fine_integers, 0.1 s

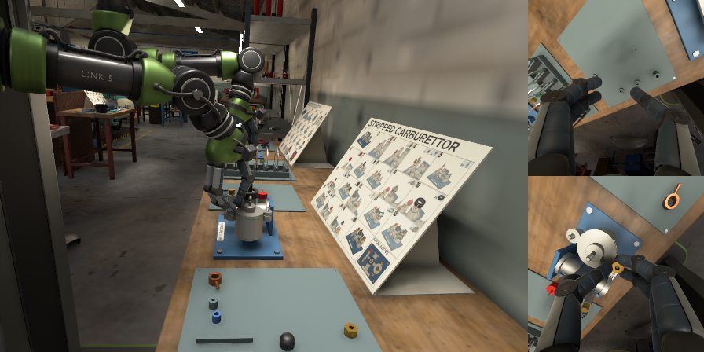R 375 -56 99, 10 0 -99, -77 -63 -8, 7, tips 0 -13 145, 12 10 146, -12 12 146. L 397 238 145, 15 18 -97, -62 -75 -23, 40, tips 0 29 146, 12 -28 146, -12 -28 146. Base. Camera 388 -641 331, 8 96 -28, 100 -7 6
37550,-5566,9886,-27967,13265,-1488,726,0,-1342,14469,1152,1021,14555,-1151,1167,14614,39677,23803,14506,-27459,9802,-1151,3991,0,2920,14571,1151,-2768,14648,-1152,-2795,14647,0,0,0

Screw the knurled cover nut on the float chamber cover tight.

37500,-5576,10030,-29244,10455,-1544,908,0,-1501,14476,1152,1170,14560,-1151,1326,14617,39656,23800,14523,-27453,9797,-1171,4016,0,2954,14575,1151,-2733,14628,-1151,-2820,14648,-2,-6,2
